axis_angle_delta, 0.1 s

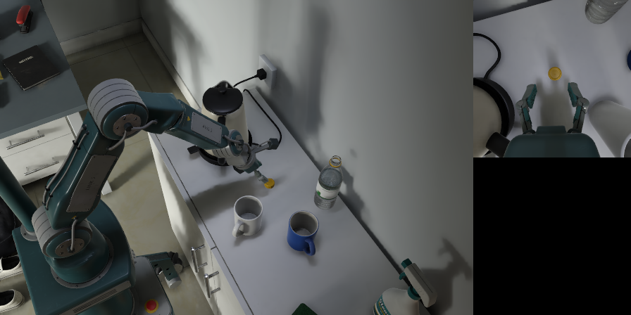R 573 -14 69, 50 -11 -86, -22 -98 0, 49. Base. Camera 139 -647 1171, 29 52 -80, 87 -49 0

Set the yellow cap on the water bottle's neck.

position: 1.1 -0.7 -3.2
base: 0.0 0.0 0.0
